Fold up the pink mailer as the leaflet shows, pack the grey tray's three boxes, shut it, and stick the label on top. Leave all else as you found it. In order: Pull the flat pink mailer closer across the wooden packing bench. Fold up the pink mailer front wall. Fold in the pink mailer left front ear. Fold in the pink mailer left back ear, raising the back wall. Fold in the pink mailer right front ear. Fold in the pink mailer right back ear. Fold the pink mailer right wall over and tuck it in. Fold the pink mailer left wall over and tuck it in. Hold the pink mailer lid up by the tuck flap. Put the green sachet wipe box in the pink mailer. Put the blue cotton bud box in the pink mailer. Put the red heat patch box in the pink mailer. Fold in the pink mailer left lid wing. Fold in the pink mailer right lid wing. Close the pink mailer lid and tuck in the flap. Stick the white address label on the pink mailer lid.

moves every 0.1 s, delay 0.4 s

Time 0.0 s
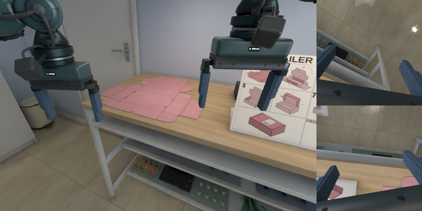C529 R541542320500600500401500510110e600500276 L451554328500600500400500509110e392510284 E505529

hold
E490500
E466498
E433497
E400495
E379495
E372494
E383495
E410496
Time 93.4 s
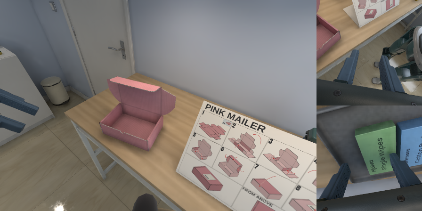C540 R662642343518594530415500552068e633551265 L439556304574567505507500400036e367543237 E496540

R512503492
R510503493
R505502496
R501498498
R498493498
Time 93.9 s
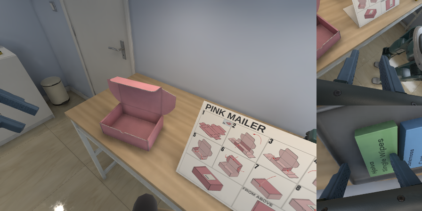C540 R664642342517594530415499552069e633552265 L439556304574567505507500400036e368543237 E496540

R489490501
R482490503
R487494503
hold
R500501500
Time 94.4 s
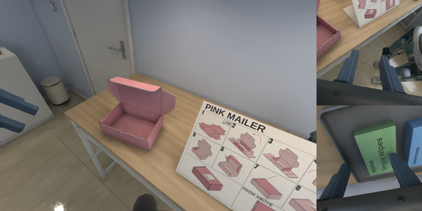C540 R663640341517594529415500552068e633551263 L439556304574567505507500400036e367543237 E496540

hold
hold
hold
hold
R500501500
hold
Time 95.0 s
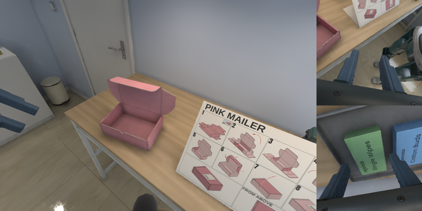C540 R659638341518594529415500552068e634550262 L439556304574567505507500400036e367543237 E496540

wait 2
R501507502500499500500
R502514504
R502518504500499500500e495503513
R502516503
R501508502
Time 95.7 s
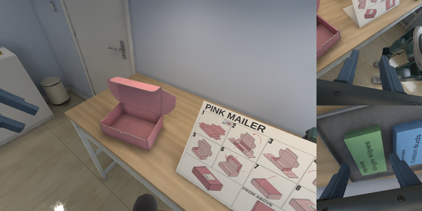C540 R660640342518594529414500552068e633550263 L439556304574567505507500400036e367543237 E496540

R500503500
hold
R500500500500500500497
hold
hold
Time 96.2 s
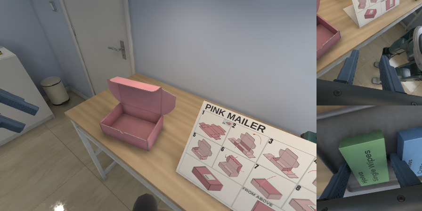C540 R660646343517594530414500551068e632552268 L439556304574567505507500400036e367543237 E496540

R500500500500500500497
hold
R500500500500500500497
hold
R500500500500500500497
hold
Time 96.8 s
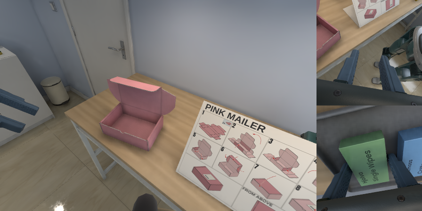C540 R660646343517594530414500551062e632552268 L439556304574567505507500400036e367543237 E496540

R500500500500500500497
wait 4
R500493500
R500485500
R500476501
R498468502
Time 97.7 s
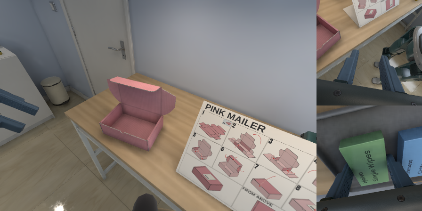C540 R660646343517594530414500551055e632552268 L439556304574567505507500400036e367543237 E496540

R492455505
R485444510500499500500
R478440511
R470443509500499500500
R462448507
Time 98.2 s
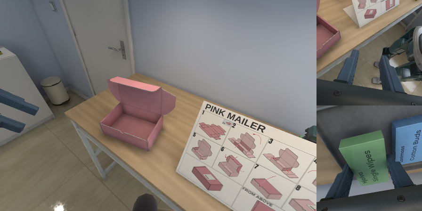C540 R660634344517594530414500551055e634548261 L439556304574567505507500400036e367543237 E496540

R455453506500499500500
R450458505
R447461505
R445463504499499500500
R444463503e494489519
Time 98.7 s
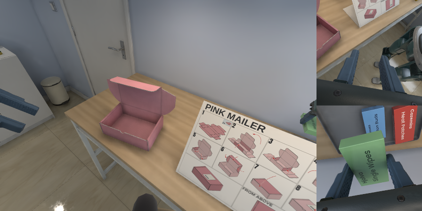C540 R644604349517594530413500549055e635544257 L439556304574567505507500400036e367543237 E496540

R444465503500499501500e492486522
R444466503500498501500
R442469501
R439472499
R438478497500499500500
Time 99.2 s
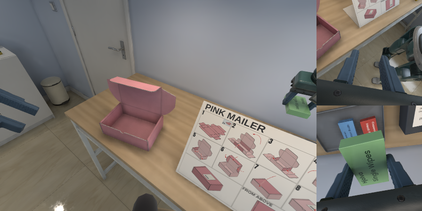C540 R615583351517594530412500548055e632540266 L439557304574567505507500400036e367543237 E496540

R437483495
R436489493500499501500e475483532
R436493491e473484531
R435498490500499500500e468486533
R435502489500498500500e464488533
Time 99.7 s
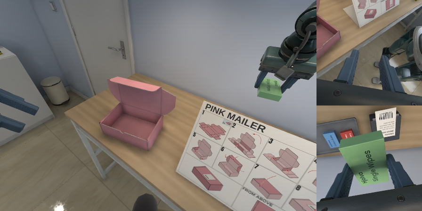C540 R582567350516594531411500546055e623532283 L439556304574567505507500400036e367543237 E496540

R435507490e460490532
R436512491e455493531
R438518494
R439523496500499501500
R442530498
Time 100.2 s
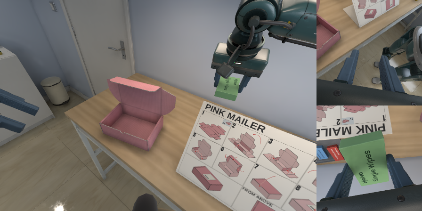C540 R547566345516594531411500545055e605524301 L439556304574567505507500400036e367543237 E496540

R445536500500498501500
R449540502
R452543504500499500500
R454545508500499500500
R457548512
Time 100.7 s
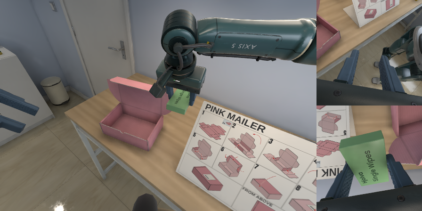C540 R514578342515594531410500544055e577528314 L439556304574567505507500400036e367543237 E496540

R465549520500499501500
R475550529
R490547541500499500500
R502541545
R506525531501499501500
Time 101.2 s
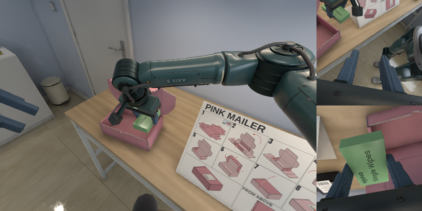C540 R489603346515594531409500542055e552541318 L439556304574567505507500400036e367543237 E496540

hold
R502500503501499500500
hold
hold
hold
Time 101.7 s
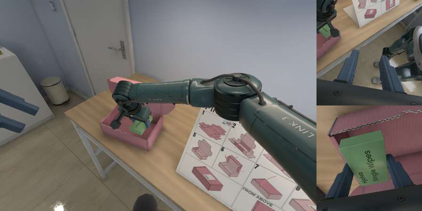C540 R485622363514594531409500541055e544552317 L439556304574567505507500400036e367543237 E496540

R501499501
R502505505
R505517512
R505529513
R503535508
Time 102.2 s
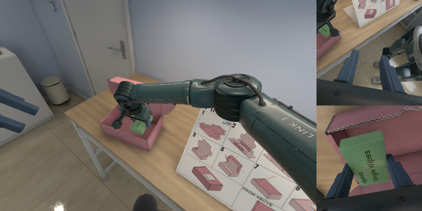C540 R485622363514594532409500541055e544552317 L439556304574567505507500400036e367543237 E496540

R501536503
R500534501
R501527501
R501519501
R500511500500500500508
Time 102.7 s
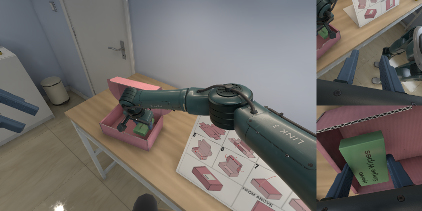C540 R487635368514594531409500541055e540561314 L439556304574567505507500400036e367543237 E496540

hold
hold
R500500500
hold
hold
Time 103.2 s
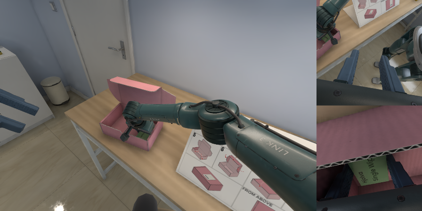C540 R487646368514594531409500540063e537566312 L439556304574567505507500400036e367543237 E496540

R500500500
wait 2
R499485499
R498469497
R497456494
R496449488500500500505
R495447474
